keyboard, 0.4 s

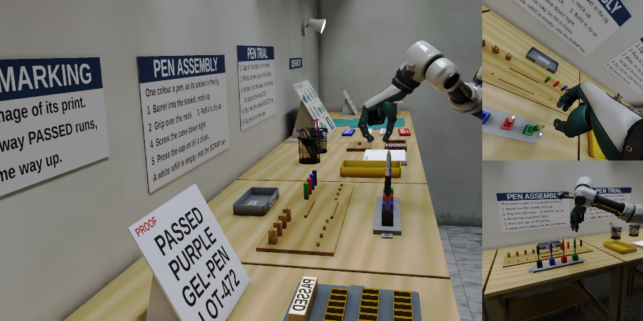R 346 217 1295, 0 100 0, -89 0 45, 23, tips 15 28 125, 24 65 125, 6 66 126, -10 40 65, -22 39 59. Base. Camera 394, -1 20 98, 100 5 0

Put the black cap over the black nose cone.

> a56 f10 w70 q4 j1
